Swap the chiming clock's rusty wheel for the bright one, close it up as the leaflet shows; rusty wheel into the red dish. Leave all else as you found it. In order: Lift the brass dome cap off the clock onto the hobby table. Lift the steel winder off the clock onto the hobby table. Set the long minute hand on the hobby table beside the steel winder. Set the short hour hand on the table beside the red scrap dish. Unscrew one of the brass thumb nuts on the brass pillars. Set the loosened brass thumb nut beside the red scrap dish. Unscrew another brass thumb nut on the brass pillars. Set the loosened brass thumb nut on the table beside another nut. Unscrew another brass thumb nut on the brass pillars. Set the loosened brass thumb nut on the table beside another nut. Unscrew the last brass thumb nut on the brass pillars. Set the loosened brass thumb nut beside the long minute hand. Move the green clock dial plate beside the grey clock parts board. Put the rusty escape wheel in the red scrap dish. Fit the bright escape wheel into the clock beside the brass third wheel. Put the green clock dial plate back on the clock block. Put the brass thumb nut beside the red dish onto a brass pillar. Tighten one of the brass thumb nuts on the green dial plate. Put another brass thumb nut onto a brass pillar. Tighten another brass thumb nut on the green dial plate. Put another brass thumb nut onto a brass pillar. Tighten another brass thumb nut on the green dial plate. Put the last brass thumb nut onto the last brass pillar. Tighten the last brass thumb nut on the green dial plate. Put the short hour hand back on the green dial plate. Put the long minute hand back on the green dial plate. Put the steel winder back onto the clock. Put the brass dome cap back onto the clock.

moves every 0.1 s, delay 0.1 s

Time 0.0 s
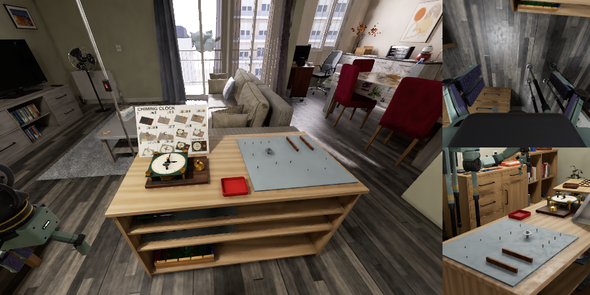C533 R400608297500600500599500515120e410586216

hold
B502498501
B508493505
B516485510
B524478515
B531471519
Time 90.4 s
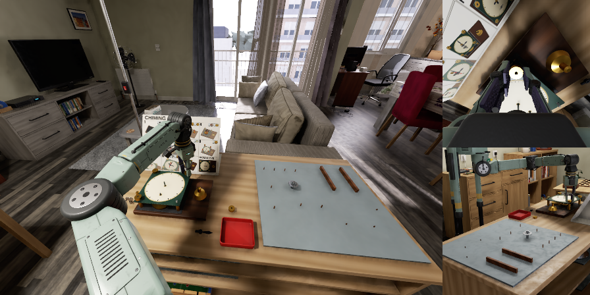C533 R460628394499600500566501425024e430578309

R501500500500444500500
R501500500500444500500e501496501
R501500501500443500500
R500500501500442500500
R500500501500443500500e500500499
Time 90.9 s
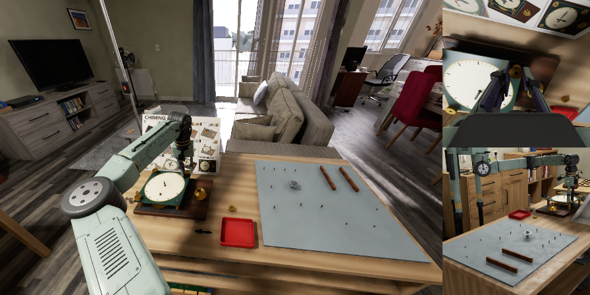C533 R460627394499600500600501507024e430577309

R500500501500444500500
R500500501500442500500e501497501
R500500501500443500500
R500500501500442500500e500497499
R500500501500443500500
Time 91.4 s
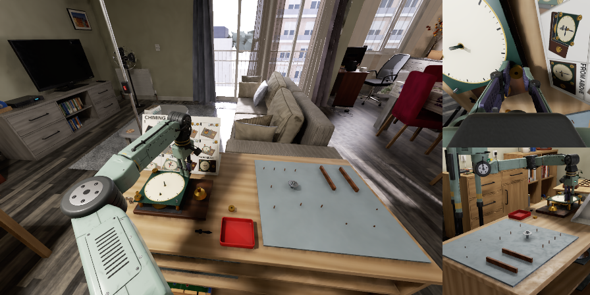C533 R460627394500600499536501593024e431576309

R500500500500443500500
R500499500500444500500e499497498
R500499500500443500500
R499499500500446500500
R499499500500465500500
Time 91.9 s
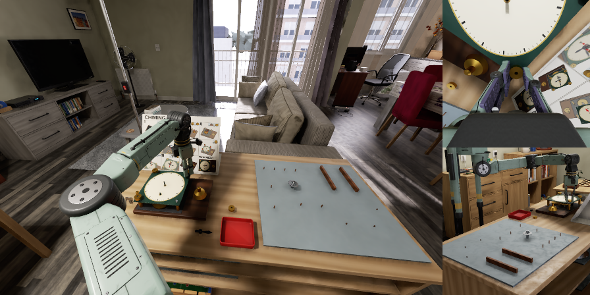C533 R460627394500600499439501579024e431575309

hold
R500500500
hold
R500499500
R500490500500501500500
R501482499500505500500e501488499
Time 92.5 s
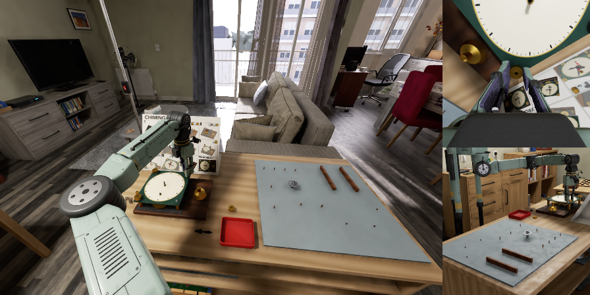C534 R460627394501600499424501566024e430576309

R506480496500520500500e501487499
R512485493500537500500e499493497
R518491489500548500500e498497497
R521495487500552500500e498499498
R523497486500554500500e498502498
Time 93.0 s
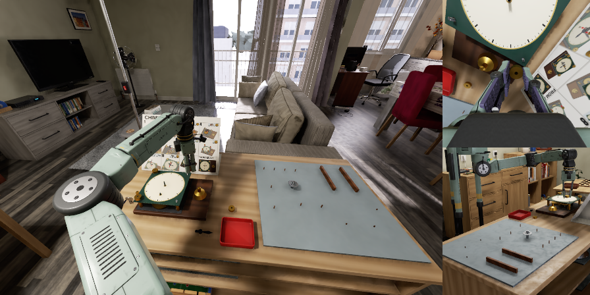C534 R464619391500600500461500592024e430572308

R522498486500554500500e499503500
R523500486499555500500e499504499
R523501486499555500500e501504502
R523503487500554500500e501504502
R522504487500553499500e500505501
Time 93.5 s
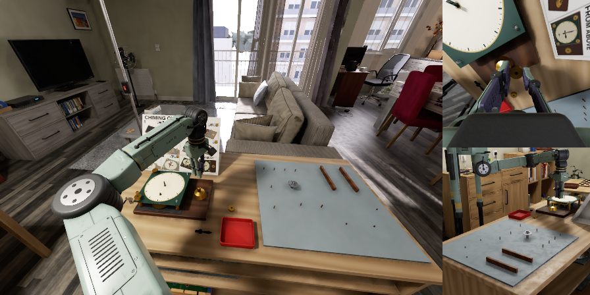C533 R477619383499600500562501578024e430573308

R522504486499554499500e501506502
R523505486499555500500e502506503
R522506486500554500500e502507503
R521507487500553500500e502508503
R521509487500554500500e502509503
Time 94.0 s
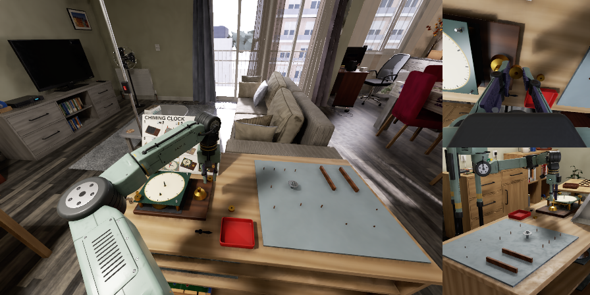C534 R488622376499600500600501493024e430576309

R521511487500555500500e503509504
R519515488499554500500e502510502
R516519490499551500500
R510528494500540499500
R505535498500528499500e498516498
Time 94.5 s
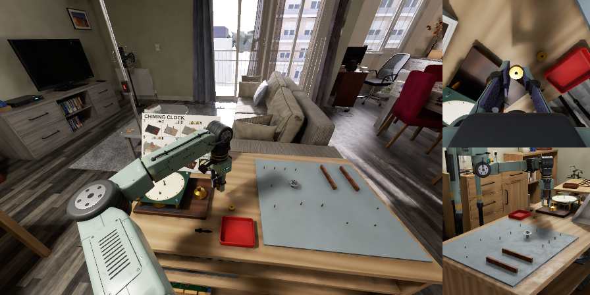C534 R498628370499600500553500415024e431580310

R501537499500514500500e499517498
R500530500e499514498
R500522500
R500516500500500500515
R500507500500500500514
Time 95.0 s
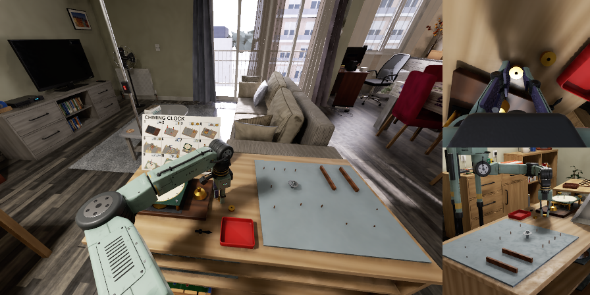C534 R498645369500600500536500407024e431590310

hold
hold
hold
hold
R500490500
R500479500
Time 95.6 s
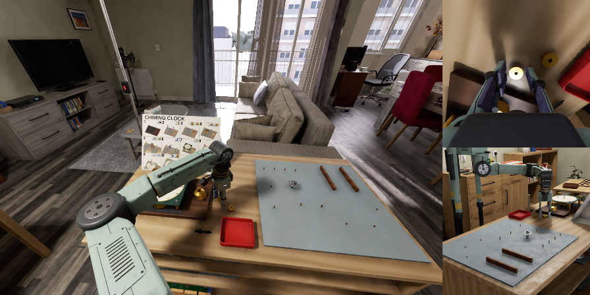C533 R498646369500600500536500407038e431591309

R500467500
R498461501500501500504e499477501
R489458504500509500500
R478458508500517500500
R463467513500524500500e491475489
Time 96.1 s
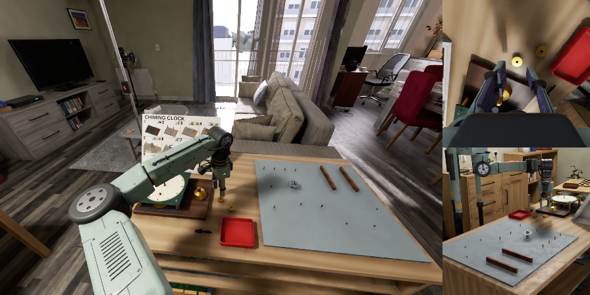C534 R497629370500600500532500405042e431582310

R450476518500529500500e488473484
R442482520500531500500e488483484
R442488520500531500500e492496490
R441490522500532500500e494497492
R442493521501531501500e497496496
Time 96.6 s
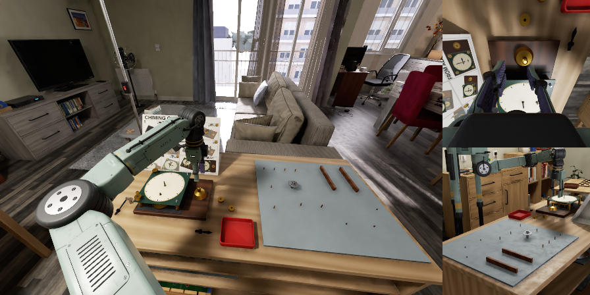C534 R472617379501600500482500402042e426573303

R441494521501531501500e499497498
R441496521501531501500e502498503
R440498522501532501500e505499507
R442501521501531501500e508498509
R447505519501529501500e511497514
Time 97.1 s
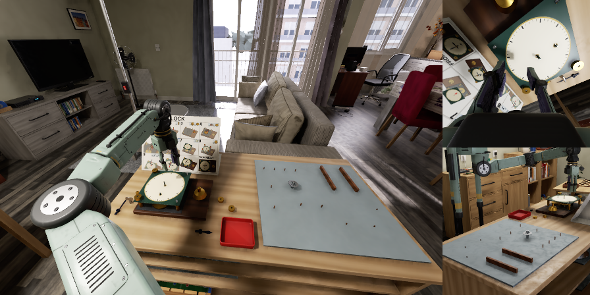C534 R444614389501600500436501423042e426572303

R453508517501525501500
R469512512501517501500
R484514507501510502500
R494511503501505502500
hold
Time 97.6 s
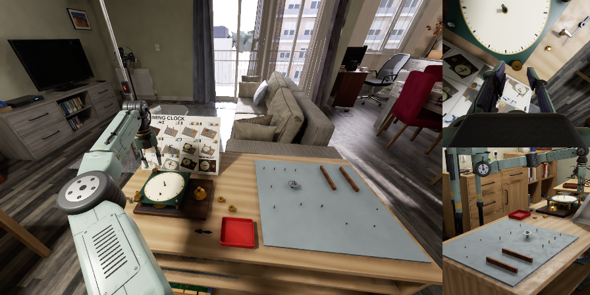C534 R421618397502600500410501455042e431573309

hold
hold
hold
R501509501499506500500
R501518501499511500500
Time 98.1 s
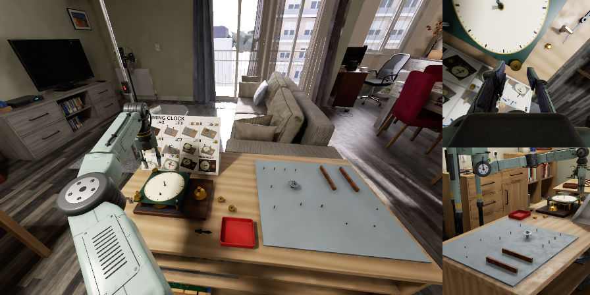C534 R421619398500600501409500458042e431573309

R501523501499510500500
R500519500
R500511499
R500504500
hold
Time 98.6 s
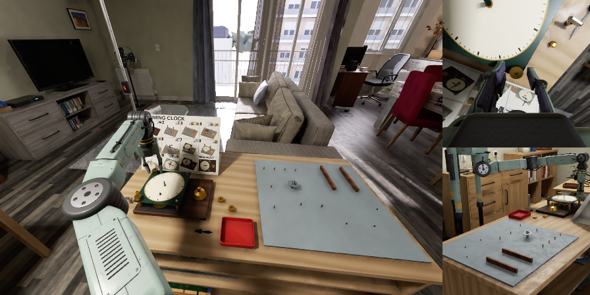C533 R421628398500600499405500469042e431578309

R500500500501500500476
hold
hold
hold
hold
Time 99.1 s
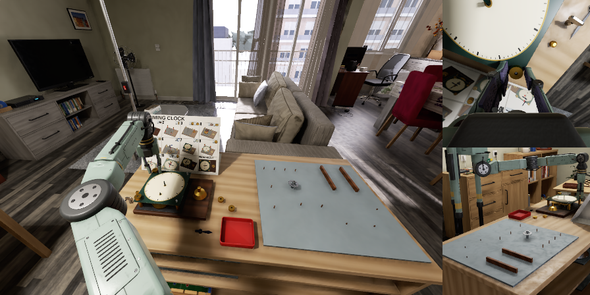C533 R421628398500600500405500469028e430578309

hold
hold
hold
R500500500500500500490
hold
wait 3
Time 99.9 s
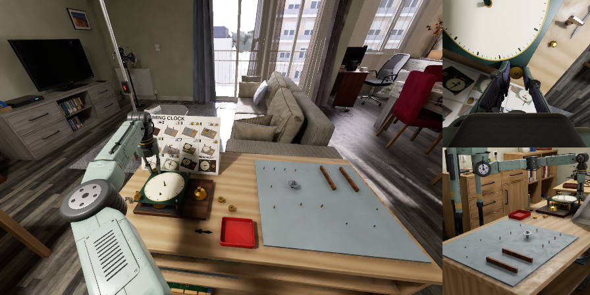C534 R421628398500600500405500469024e430578309

hold
hold
hold
R500500500500476500500e500497501
R500500500500452500500
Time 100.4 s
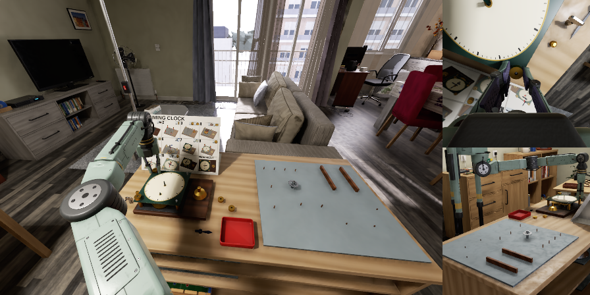C534 R421628398500600500405500469024e430578309

R500499500499441500500
R500499500499440500500e502500502
R501499500500439500500
R501499500500439500500
R501499500500440500500e500500501
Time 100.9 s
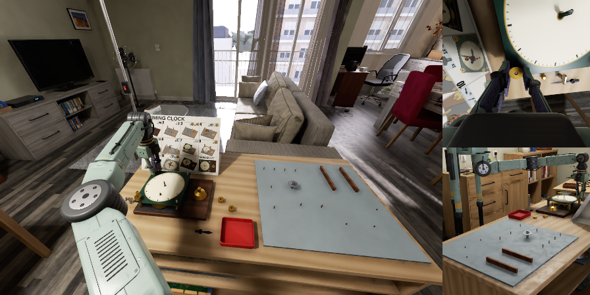C534 R421629398500600500484500401024e430579309

R501499500500440500500
R501499500500439500500e500499501
R501499500500439500500
R501499501500440500500e501499502
R501499501500438500500
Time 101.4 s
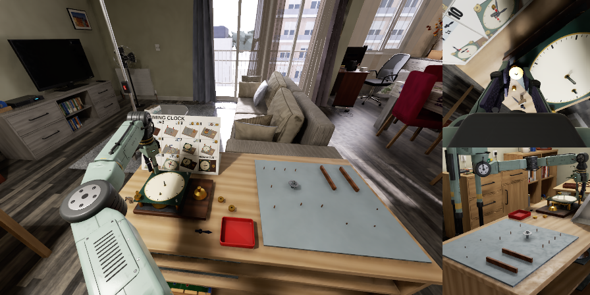C534 R421628398500600500572500431024e430579309

R501499501500438500500e501499501
R501499501500439500500
R501499501500441500500e501499501
R501499501500439500500
R501499502500440500500
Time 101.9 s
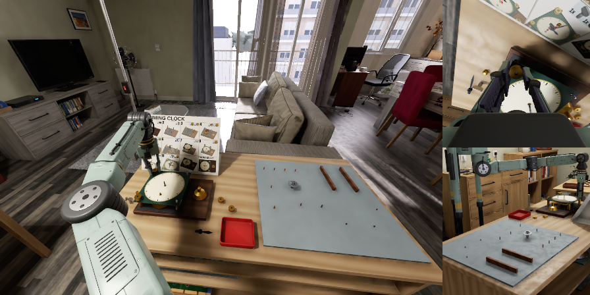C533 R421629398500600500594500533024e430579309

R501499502500439500500e502501501
R500499502500440500500
R500499502500439500500e502498501
R500499501500438500500
R500499501500439501500
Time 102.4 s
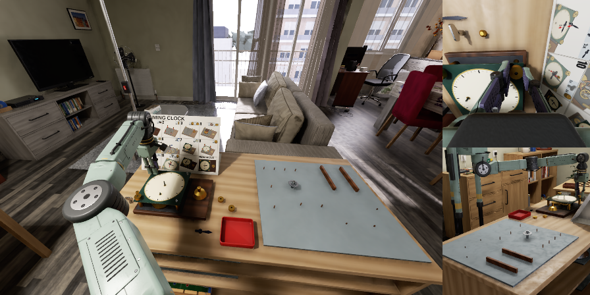C533 R421628398500600500514500599024e430579309

R500499501500439501500e500499499
R500499501500440500500
R500499501501439500500
R500499501501443500515e500501500
R500499501500463500509
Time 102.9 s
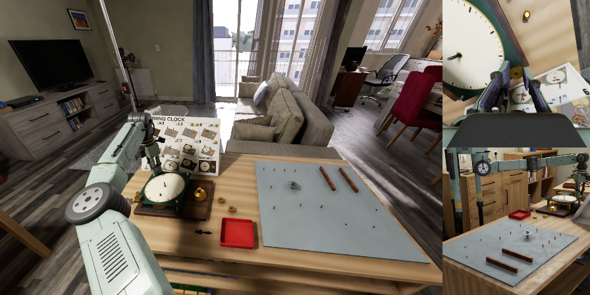C534 R421629398500600500413500549024e431581309

R500499501500489500500
R500499500500522500500
R499501500501547500500
R500501500501559500500e497498497
R500501500500560500500
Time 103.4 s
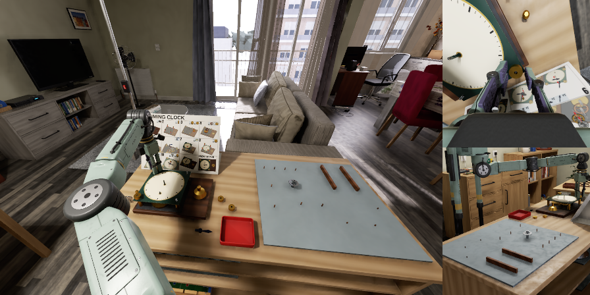C533 R421626398500600500419500558033e431579310

R500500500500560501500
R501501500500560500500e500500500
R501499500500561500500
R500499500500561500500
R500500500500561500500e500497500
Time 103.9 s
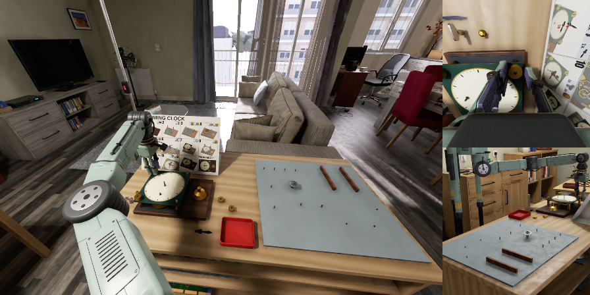C534 R421628398500600500514500599033e430579309

R500501500500561500500
R500499499500561500500
R500500499500561500500e499498499
R500500500500561500500
R500500500500561500500
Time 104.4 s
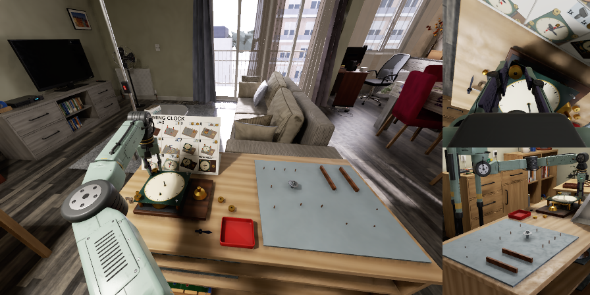C534 R421628398500600500597500523033e430579309

R500500500500561500500e500499499
R500500500500561500500
R500500500500561500500
R500501500500561500500e500498499
R500500500500560500500
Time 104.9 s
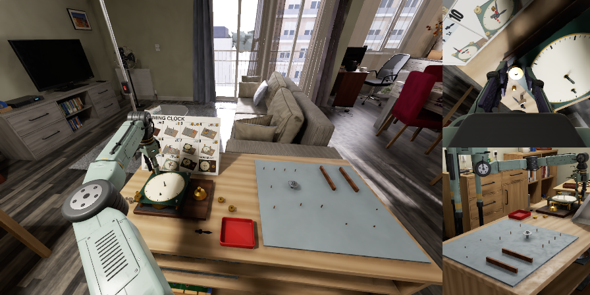C533 R421628398500600500564500424033e430579309

R499499499500561500500
R500500500500560500500
R500501500500560500500e500498499
R500500500500560500500
R499499500501562500500
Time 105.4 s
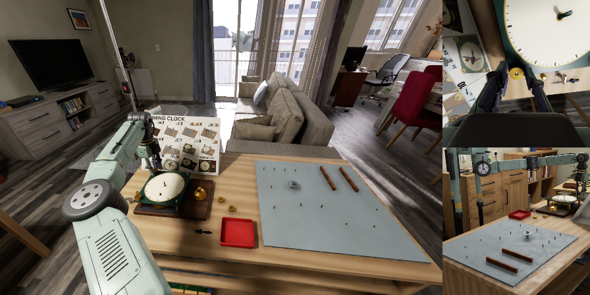C534 R421629398500600499463499407033e430578309

R500499501501562500500e499499499
R500500500500557500500
R500500500500535500500
R500500500500514500500
hold
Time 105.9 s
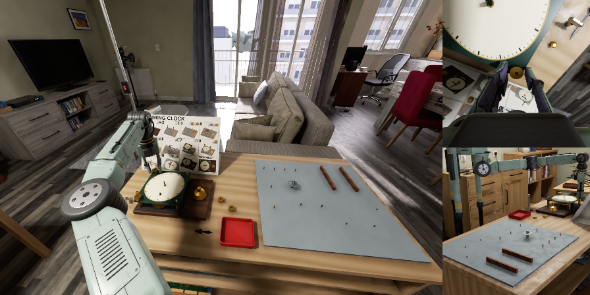C534 R421628398500600500405500469033e430578309

hold
R499500500500499500485
R499500500500494500500
R499500500500474500500
R500500500500453500500e500498500
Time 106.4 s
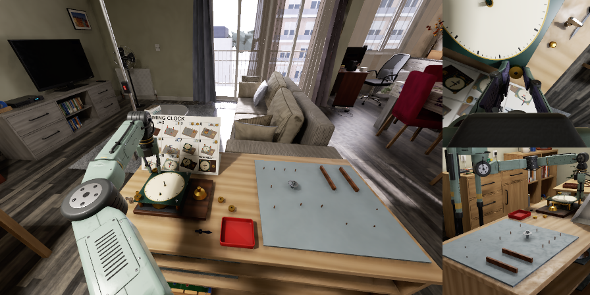C533 R421628398500600500407500464025e430578309

R500500500500442500500
R500500500500439500500
R500500500500438500500e499500498
R500500500500439500490
R500500500500440500500
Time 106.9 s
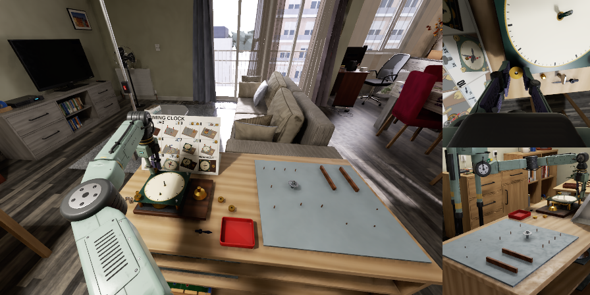C534 R421628398500600500474500403024e430578309

R500500500500439500500e500501501
R500500500500438500500
R500500500500440500500e500499502
R500500501500440500500
R500500501500439500500
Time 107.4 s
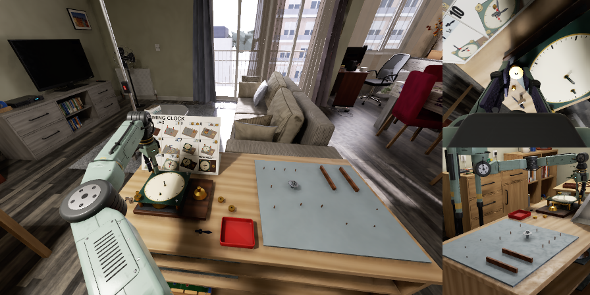C534 R421628398500600500580500440024e430579309

R500500501500438500500e501499501
R500500501500439500500
R500500501500439500500
R500500501500440500500e501500501
R500500502500439500500
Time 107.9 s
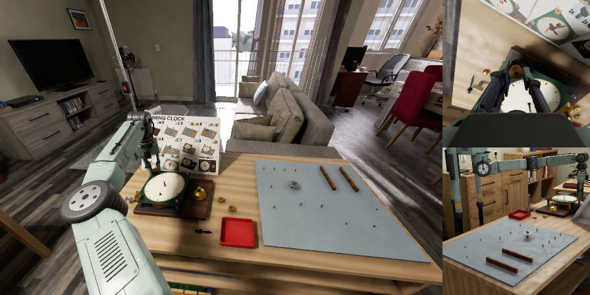C533 R421628398500600500590500545024e430579309

R500500502500440500500
R499500502500439500500e502500501
R499500501500440500500
R499500501500438500500
R499500501500439500500e500499499
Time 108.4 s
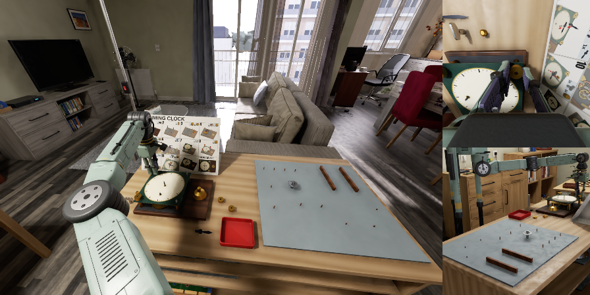C533 R421628398500600500502500600024e430579309

R499500501500439500500
R499500501500440501500
R499500501500440501500
R499500501500442500515e501500501
R499500500500464500509
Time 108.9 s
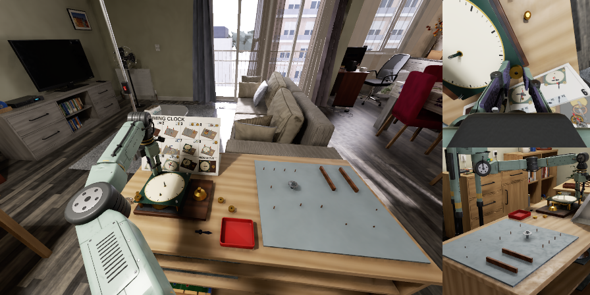C534 R421629398500600500412500548024e430581309

R499500500500489501500
R500499501500521500500
R500500501500546500500
R500500500500558500500e499497498
R500500500500562500500
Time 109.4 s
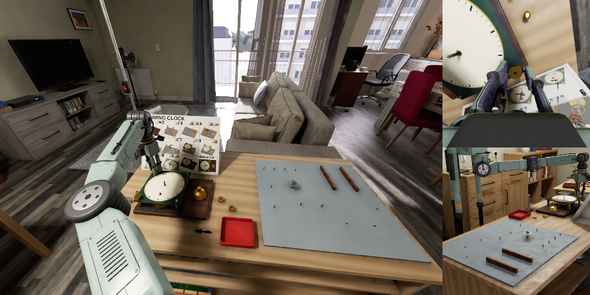C533 R421627398500600500417500556033e431580310

R500499500500561500500
R501501500500561500500
R501501500500560500500e499497498
R500500500500561500500
R500499500500560500500
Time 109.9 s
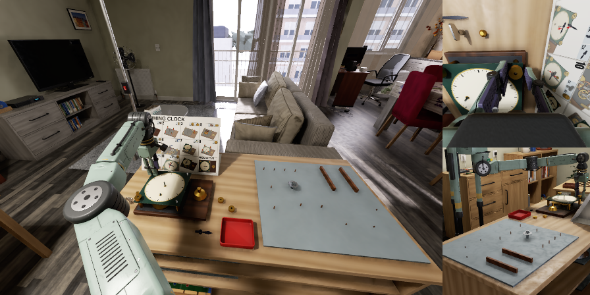C533 R421628398500600500523500597033e430580309

R501500500500561500500
R500501499500560500500e499499500
R500500500500561500500
R499499500500561500500e500497499
R500500500500560500500
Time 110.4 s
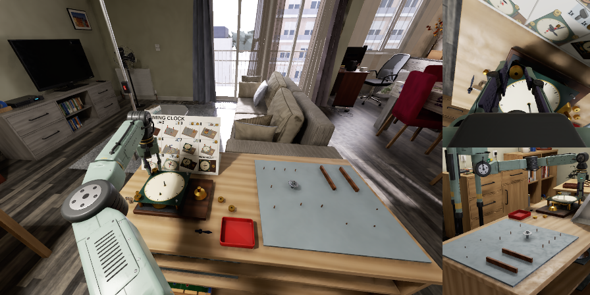C533 R421628398500600500594500534033e430579309

R500500499500560500500
R500501499500560500500e499498499
R500500500500561500500
R499499500500562500500
R500500500500561500500e500499499
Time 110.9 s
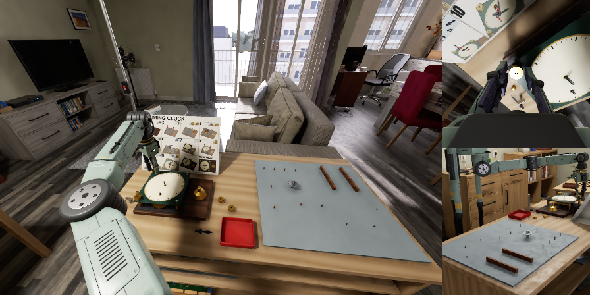C533 R421628398500600500566500425033e430578309

R500501500500560501500
R500500500500560500500
R500500500500561500500e500498500
R499500500500561500500
R500499500500560500500
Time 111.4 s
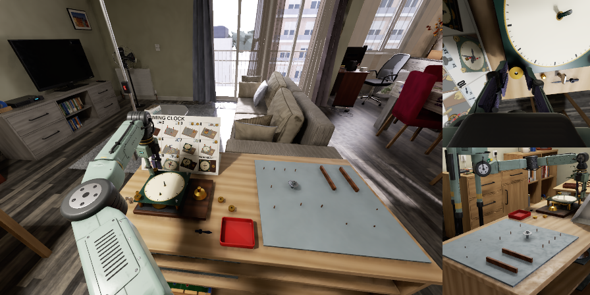C534 R421628398500600500463500407033e430578309

R500499500500560500500e500500500
R500500500500557500500
R500500500500537500500
hold
hold
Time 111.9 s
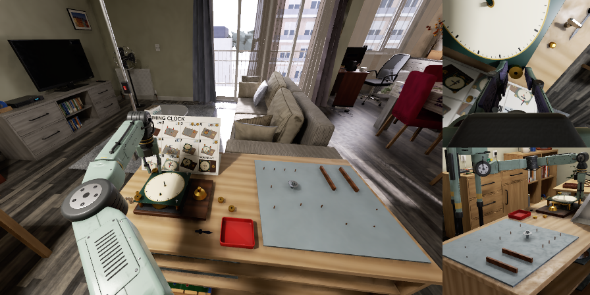C533 R421628398500600500406500466033e430578309

hold
R499501500501499500485
R499501500501495500500
R499501500500475500500e500497500
R500500500500454500500
R499500500500441500500
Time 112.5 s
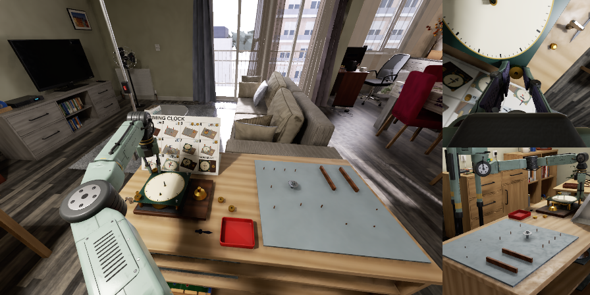C533 R421628398500600500410500456025e430578309

R500500500500440500500e500501500
R500500500500438500500
R500500500500440500490e500497500
R500500500500439500500
R500500500500440500500
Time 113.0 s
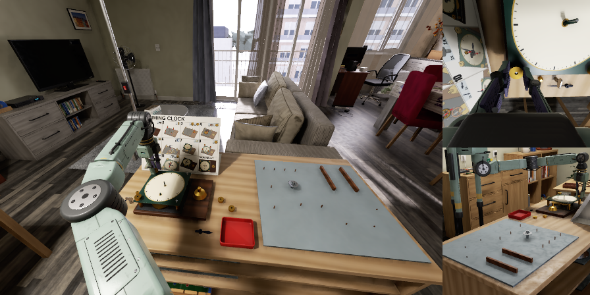C533 R421628398500600500486500401024e430578309

R500500500500439500500
R500500500500438500500e501501502
R500500501500440500500
R500499501500440500500e501498500
R500499501500439500500
